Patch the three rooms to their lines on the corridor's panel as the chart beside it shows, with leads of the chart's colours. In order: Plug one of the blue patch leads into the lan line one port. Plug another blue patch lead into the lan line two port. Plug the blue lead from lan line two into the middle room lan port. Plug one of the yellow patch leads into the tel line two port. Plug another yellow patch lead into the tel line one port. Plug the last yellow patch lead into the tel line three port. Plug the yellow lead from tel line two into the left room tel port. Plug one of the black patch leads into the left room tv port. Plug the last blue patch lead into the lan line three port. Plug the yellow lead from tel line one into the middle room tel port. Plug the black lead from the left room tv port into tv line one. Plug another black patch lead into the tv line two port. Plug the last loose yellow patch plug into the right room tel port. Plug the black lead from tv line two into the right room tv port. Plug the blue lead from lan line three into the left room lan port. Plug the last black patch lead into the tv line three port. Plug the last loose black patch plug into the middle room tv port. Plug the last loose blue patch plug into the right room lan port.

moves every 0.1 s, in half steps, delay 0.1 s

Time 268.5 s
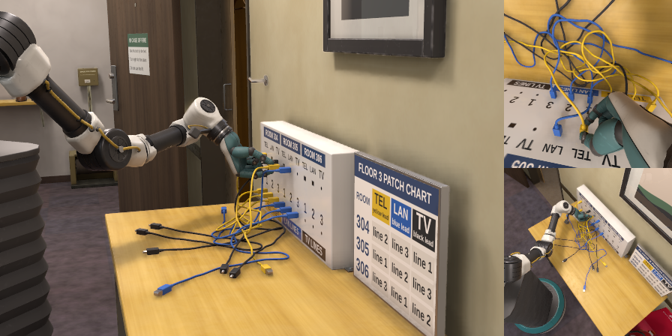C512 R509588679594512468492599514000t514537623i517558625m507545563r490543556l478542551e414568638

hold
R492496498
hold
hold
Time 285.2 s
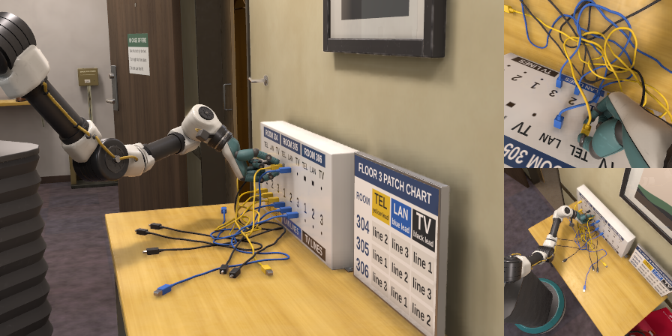C512 R512589678599505489495600500008t515530624i516563625m506544569r490540563l479540555e414573631

R487500501500510496500t500498500i500502500m500500502l500499504
R480498498499516491500m500500502l500500505
R476498496499514491500m500500502l500500505
R476498496499510494500m500500502
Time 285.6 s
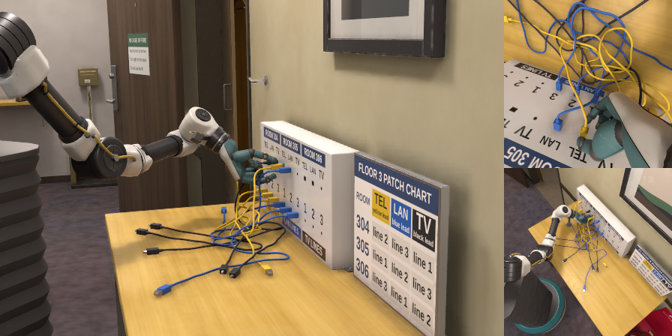C512 R510589678598501481499600500013t515527624i515567625m506543572r490540566l479539561e413572633

R483498496m500500502
R492496498
R496496498
hold
Rl501500500
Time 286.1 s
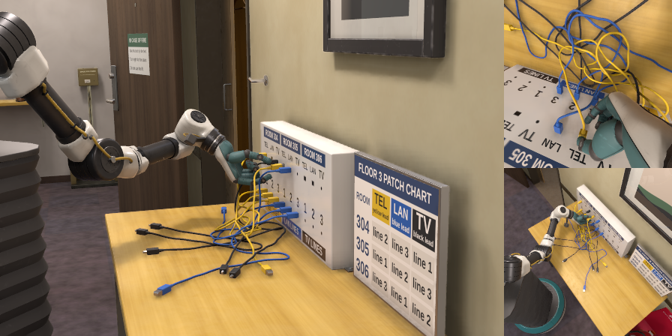C512 R507589677598500479500600500013t515527624i515567625m507543574r490540566l479539563e411573634

R497494499500502500500t500504500i500497500l500500497
R500492500l500500497
R501492502t500504500i500497500
Rt500503500i500497500
Rt500503500i500497500
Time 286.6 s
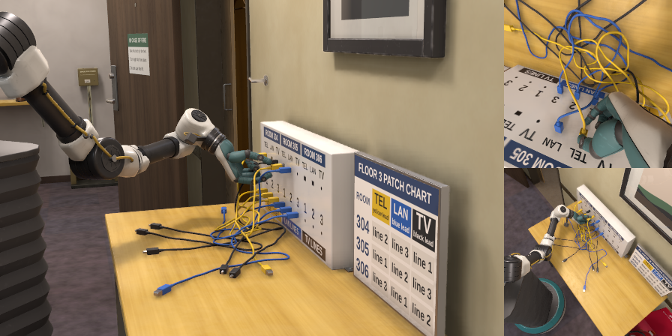C512 R508589678597500478500600500008t515531624i516564625m507543574r490540566l479539560e411572634

Rt500503500i500497500
R500496500t500503500i500496500
Rt500503500i500496500
R500494500t499499500i500496500
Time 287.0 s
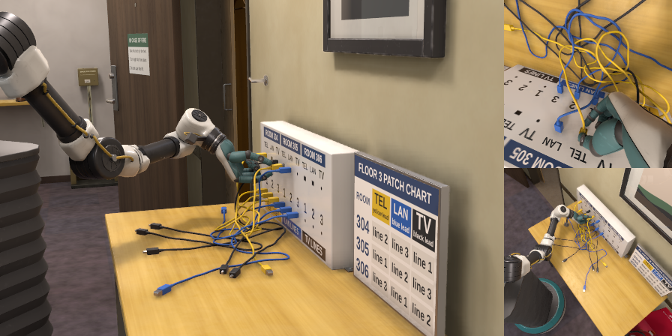C512 R508589678597500478500600500003t515534624i516561625m507543574r490540566l479539560e411572634

R501492502i500496500
R505492504t500505499i501496499
R510492505t500509498i501493498m500500499r500500498l500500498
R515492505t501511497i502492497m500500497r500500497
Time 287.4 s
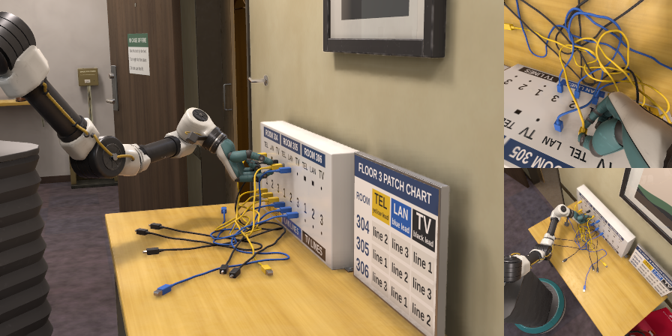C512 R508588678597500478500600500002t515533624i516558626m507543574r490540566l479539560e412571635

R518492506t501511497i502490497l501500497
R517492504t501512496i502489496m500500497r500501498
R514492503t500513496i501487495r500501498l500501498
Rt500513496i501486495m500500498
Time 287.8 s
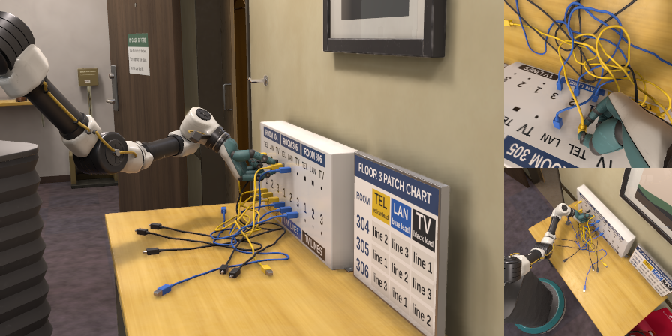C512 R510588679598500478500600499000t517536624i517558626m507543571r490540563l479539557e413570636

Rt500514495i502485494
Rt500515495i503484494r500500499
Rt500517494m500500499
Ri503482493l500500499
Rt501518494m500500499
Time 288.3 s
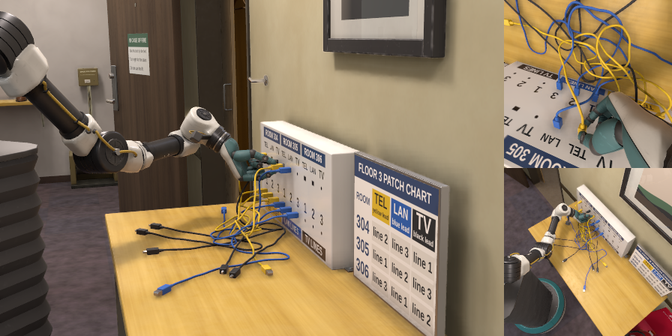C512 R510588679598500478500600499000t517536624i517558625m507544568r490541561l479540555e414569636

R504494500t500512496i502488495m500500501r500500501l500500501
R500496500500502500500t499500499i500499499m500500502r500500502
R499498498t499492500i499507500r500499505l500500503
R498498497t498491500i498508500m500500502
R498498497t498492501i498508501m500500502r500500502l500499503
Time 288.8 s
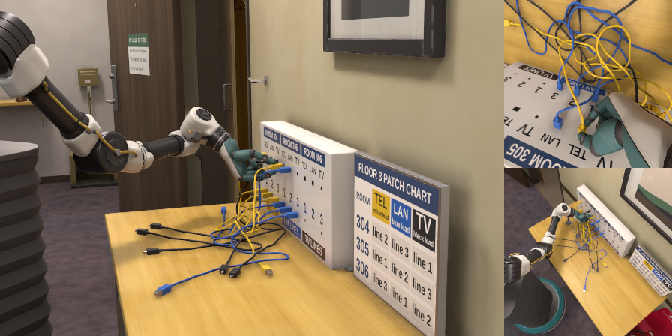C512 R510588679597500478500600499003t516533624i516560625m507544570r490540563l479540556e413570636

R498498497t499497500i499503500m500500502r500500501l500499503
R494498494m499500502l500499504
R490496495m499500502l500499504
R487496494m500500502
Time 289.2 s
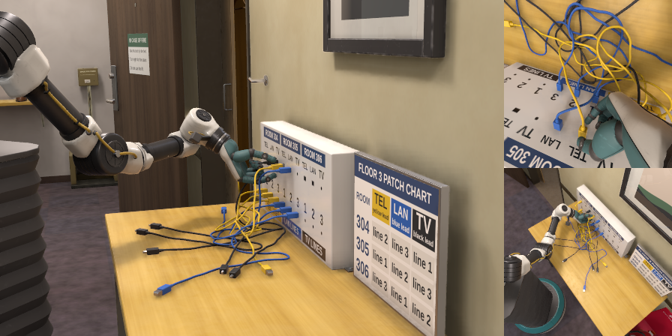C512 R510589678597500478500600499013t515527624i515566625m507544572r491540566l479539559e413570636

R485498495
hold
R493496500502500499500l501500500
hold
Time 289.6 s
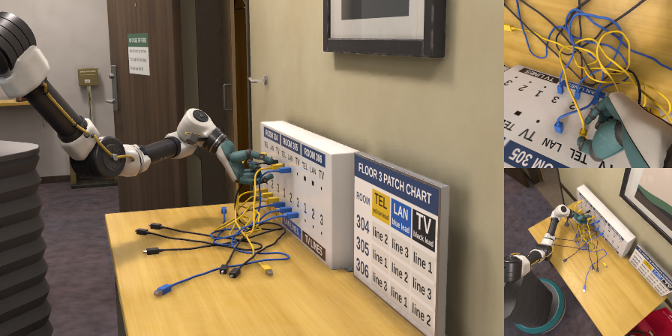C512 R508589677597500477499600499013t515527624i515567625m507543574r491540566l479538562e411572634

Rl500500499
hold
Rt500504500i500496500l500501498
R499494498
Ri500496500
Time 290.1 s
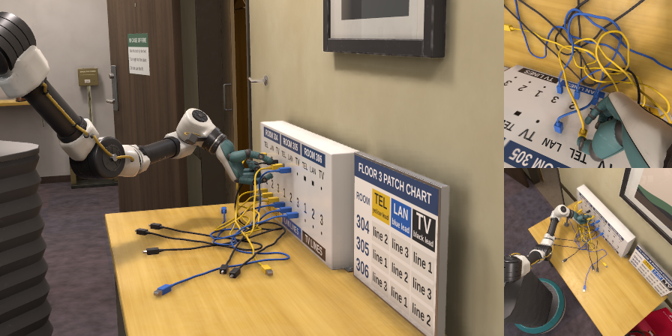C512 R508589678597500477500600500012t515528624i515566625m507543574r491540566l479539560e411572634

R499494498t500503500i500496500
Ri500496500
R500496500t500503500i500495500
Rt500503500i500495500
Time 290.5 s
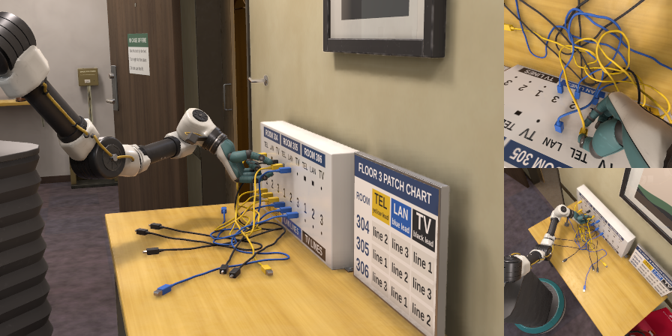C512 R508589677597500477500600500005t515532624i515561625m507544574r491540566l479539559e411572634

Rt500498500i501495500
R500494500t500501500i500498500
R502492503t501514496i502485495m500500498r500501499l500500499
R506490506t503528489i505474487m500500497r500500497l500500497
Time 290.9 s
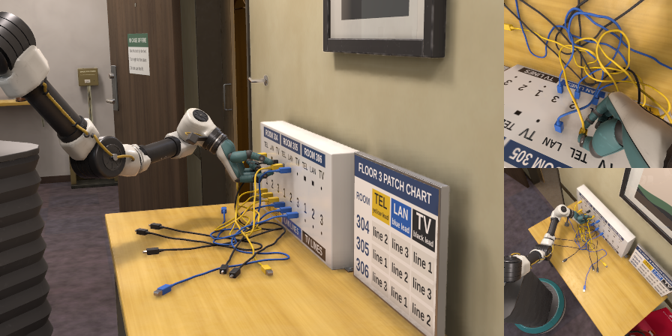C512 R508589678597500477500600500003t515532624i516557626m507544574r491540566l479539559e412572634

R510490508t504536483i507465480m500500497
R516492507m500500497r500500497
R520492506i507466480m500500497r500500497l501501498
R525492506m500500497l501501498
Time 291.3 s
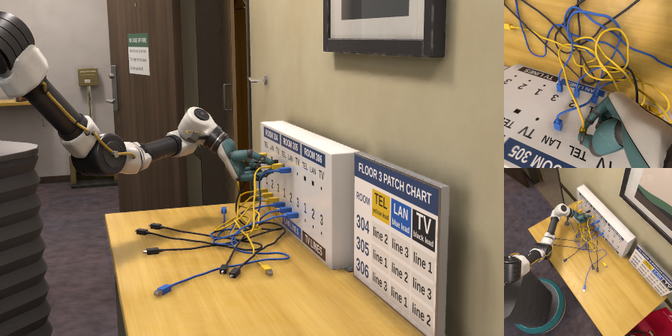C512 R509588678597500477499600500000t516535624i517556626m507544571r491540563l479540557e413570636

R525492506m500500497r499500497l500500498
Ri507465480m500500497r499500497l500500498
hold
R517492504499498498500t503535483m500500497r500501498l500501498
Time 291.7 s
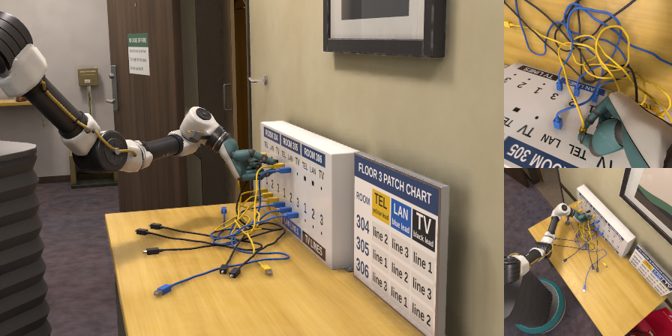C512 R510588679597501477499600500000t517535624i516556625m507544567r490540559l479540554e414569637

hold
hold
R508494502i507466480m500501499r500501499l500501499
R500496500500500500500t502526489i505475487m500500501r500500501l500500501
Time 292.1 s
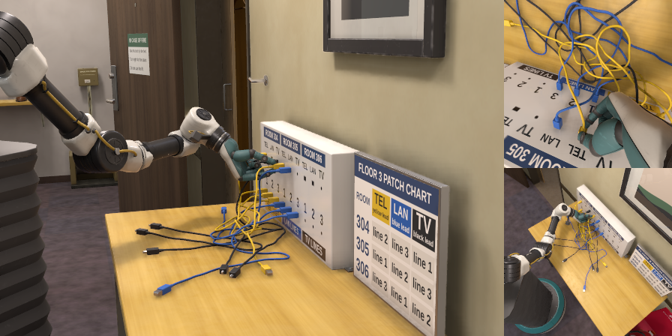C512 R510588679597500478499600499000t517535624i516556625m507544564r490541557l479541552e414569637

R499498498t500508497i501494496m500499505r500498503l501498503
R501498497t499494500i499509500m500499509r500499506l501498506
R501498497t499493500i499511500l500499504
R500500496t499493501i499512501m499500505l500499503
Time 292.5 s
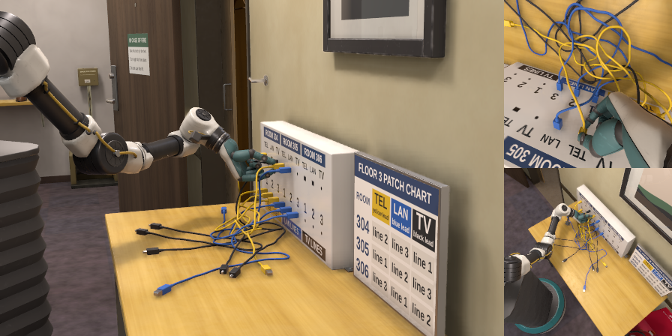C512 R510588679598500478499600499002t516533624i516557624m507543569r490539561l479540555e413570636

R494498494i499505501r500500502l500499504
R490496495502500499500t500499500r500500502
R485496495i500499500r500500502l500500504
R483498496r500500502l500500503
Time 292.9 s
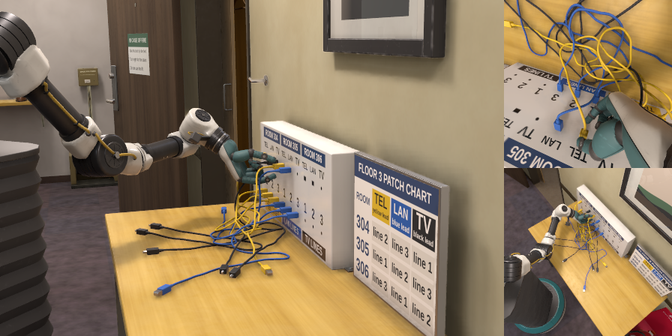C512 R510589678598500478500600499014t515526625i515568626m506543574r490540564l479539559e412571635

hold
Ri500499500
Rl500500499
hold
Rl500500498
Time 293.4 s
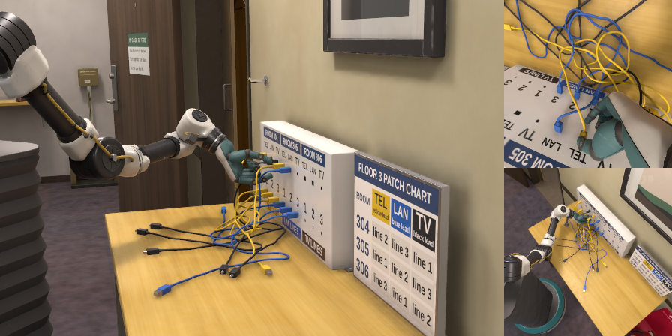C512 R508589678598500478500600500013t515527624i515567626m506543574r490540566l479539561e411572634

R500492500t500504500i500494500
R502488503
R502488503502502499500t500504500i500494499
Rt500503500i501494499
R500494500t500503500i501495500
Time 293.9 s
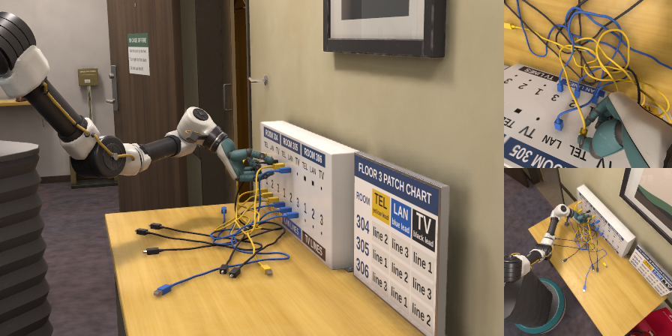C512 R508588678597500478500600500006t515531624i516561626m506543574r490540566l479539560e412571635

Rt499503500
Rt500504500i500496500
Rt500504500i500501500
R502496499t500504500
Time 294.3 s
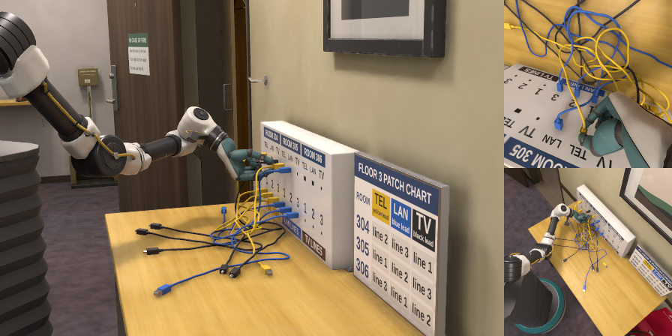C512 R509588678597500477500600500000t515535624i516557626m506543574r490540566l479539560e412571635

R504496500t500504500
R506496501t500500499i500498500
R511496503t501506498i501491498m500500499r500501499l500501499
R517496504t500506498m500500498r500501498l500501498
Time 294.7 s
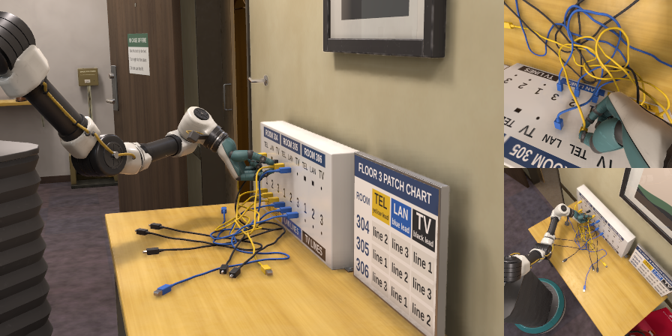C512 R509588678597500477500600500000t516537624i516558626m506543574r490540566l479539560e412571636

R519494505r500500498
R522492505m500500498r500500498l500500498
R524492504
R524492504501498497500
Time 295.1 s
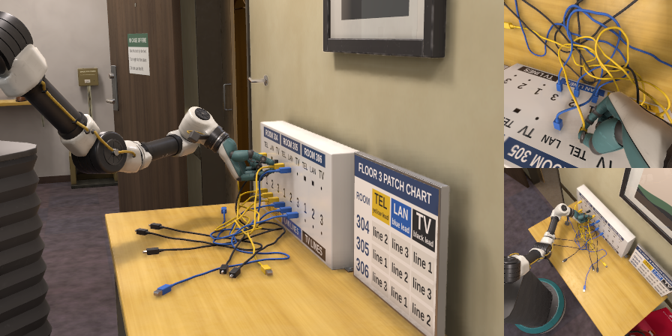C512 R509588679597500477499600500000t517537624i517555626m506543572r490540564l479540558e413569636

hold
R524492504
hold
hold
R513494502t498506499i500495498
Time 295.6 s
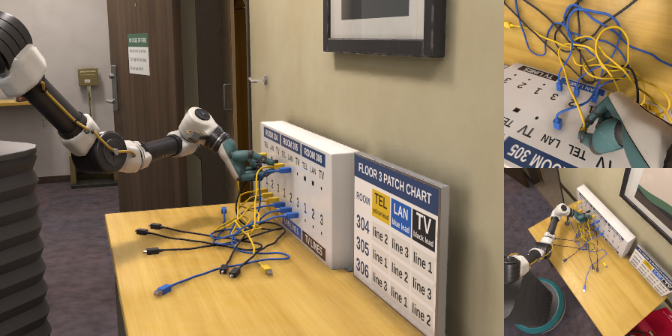C512 R509588679597500477500600500000t517537624i517556626m506543571r490540563l479540557e413569636

R502496499500500500500t498499499i499502499m500500501r500500501l500500501
R500496500t498491500i498510500m500500502r500500502l500500502
R499496503t499489500i499512500m500500502
R493496507t499489500i499512500m500500502r500500502l500500502
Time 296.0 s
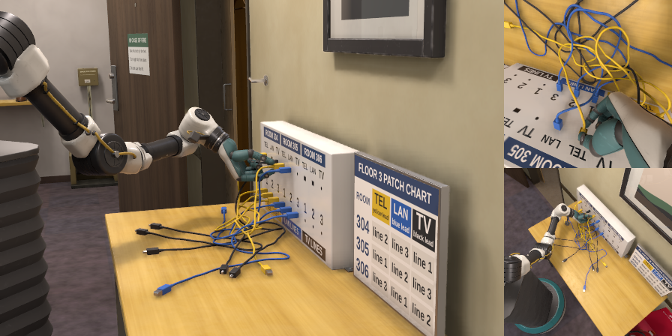C512 R510588679597500477500600500008t515530624i515563625m506543573r490540565l479540558e413570636

R482494513t500495500i500506500
R473494521i500502500l500499502
R465496524
R459494514t500501500
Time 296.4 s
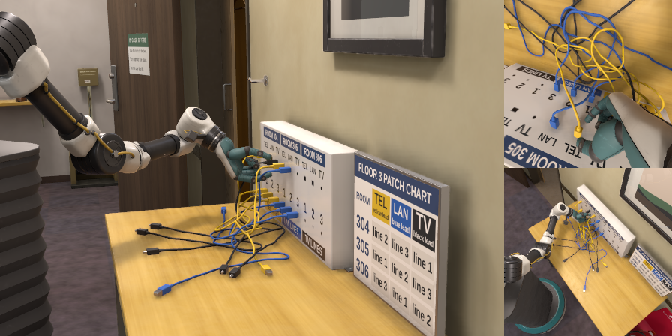C512 R507588681597500477500600500016t515525624i516569625m506543574r490540566l479539560e411570637

R457492499502502499500
R462500484508506505500
R472512470515510512500l500500499
R481520462522512517500
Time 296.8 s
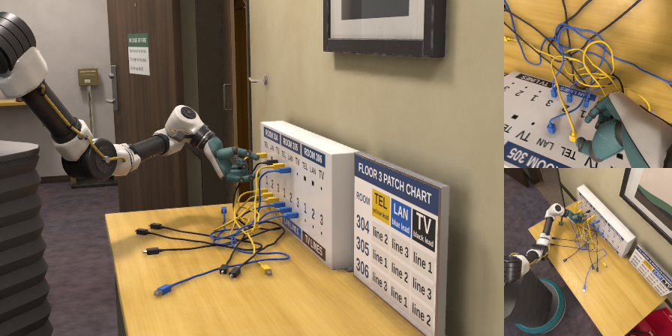C512 R499588681597503475498600503015t515525624i516569625m506543574r490540566l479539560e406573637

R484526458526514519500
R483528457529516520500
R482526459527516521500
R483526457527518521500
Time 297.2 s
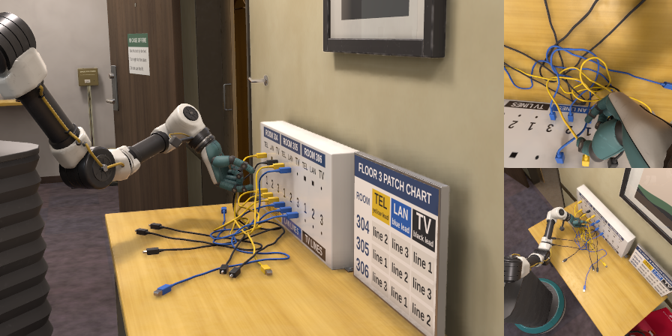C512 R496595672592521468485596522015t515526624i516569625m506543574r490540566l479539560e406577630

R482524459527518521500
R482522459526516519500
R483522461527516521500
R481522462528518523500
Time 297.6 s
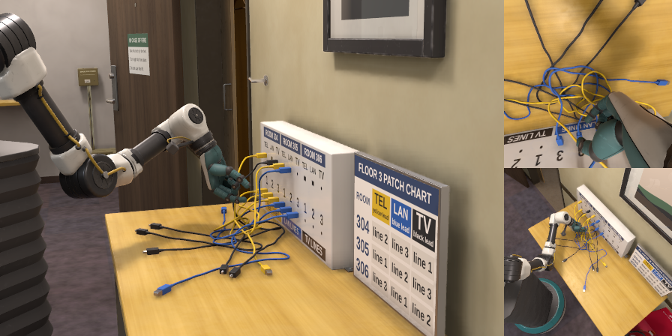C512 R492601664584541463476588542015t515526624i516569625m506543574r490540566l479539560e409580620

R481518462525518522500
R480516463524516520500
R479514466523514521500
R476514468524514523500
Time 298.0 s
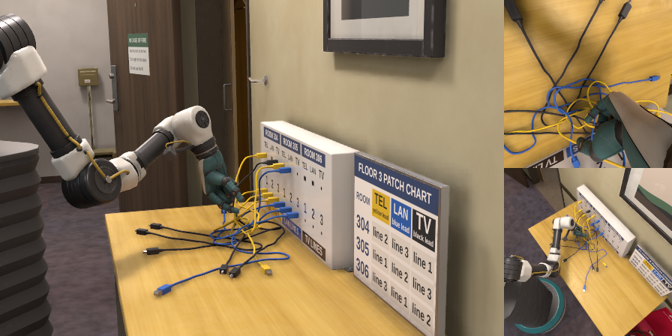C512 R488607656572559463469574560015t515526624i516569625m506543574r490540566l479539560e414581607

R477512470524514523500
R475510471523516526500
R473508472522516529500
R470506471521514530500
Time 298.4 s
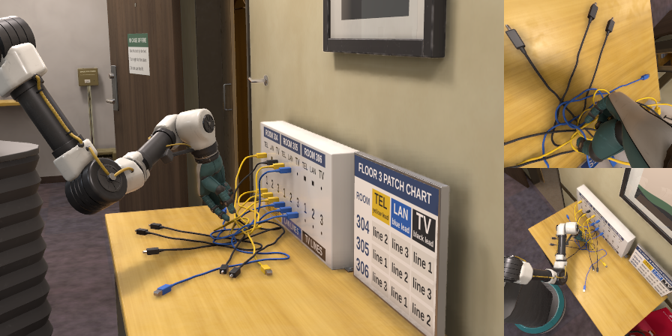C512 R483610650556576467465557574015t515526624i516569625m506543574r490540566l479539560e420579591

R469506472521514530500
R468504475519514531500
R467502478517514532500
R466502479516512533500
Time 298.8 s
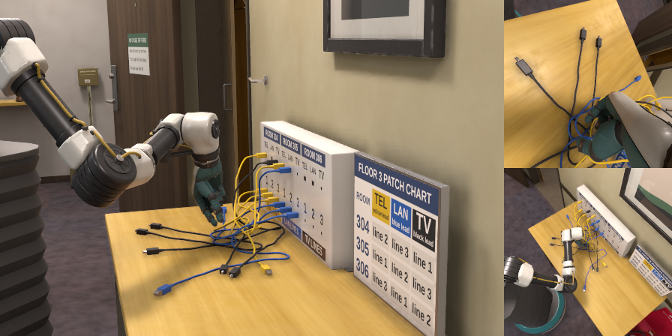C512 R476612645536590474463539584015t515526624i516569625m506543574r490540566l479539560e429569573

R464500480514512531500
R462498481513512532500
R462498481510512536500
R463498483508510535500
